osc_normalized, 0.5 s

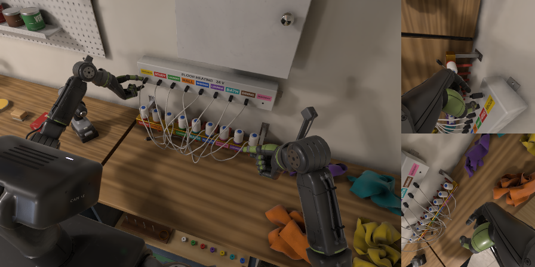R 436 -279 310, 26 87 -43, 38 -50 -78, 16, tips 15 25 124, 15 69 125, 6 43 74, -10 40 66, -22 39 59. L 703 219 245, 71 -70 -7, 1 -9 100, 12, tips 15 -28 124, 15 -65 125, 6 -43 74, -10 -40 66, -21 -39 59. Base. Camera -59 -299 875, 66 22 -72, 33 -94 1

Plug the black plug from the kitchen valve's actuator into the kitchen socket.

[0.000, 0.000, 0.000, 0.000, 0.000, 0.000, 0.67, 0.000, 0.000, 0.000, 0.000, 0.000, 0.000, 0.000, 0.000, 0.000, 0.000, 0.000, 0.000, 0.000, 0.000, 0.000, -0.006, -0.008, -0.006, 0.002, -0.019, -0.022, 0.86, -0.008, -0.034, 0.000, 0.001, 0.030, 0.001, 0.000, 0.000, 0.000, 0.000, 0.000, 0.000, 0.000, 0.000, 0.000, 0.000, 0.000, 0.000]
